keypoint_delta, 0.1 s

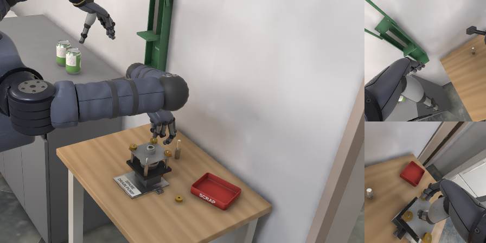R 27 795 1263, 0 100 0, 83 0 -56, 31, tips 14 23 124, 23 70 125, 7 70 125, -10 40 66, -21 39 60. L -221 555 1469, 0 100 0, -76 0 -65, 96, tips 15 12 123, 21 -106 124, 4 -106 125, -13 -107 122, -28 -104 102. Camera 958, 6 50 86, 99 -12 0

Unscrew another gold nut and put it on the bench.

R482503527515500508485500491t500499500i500500500m500500500r500500500l500500500 L499500500500500500500500500
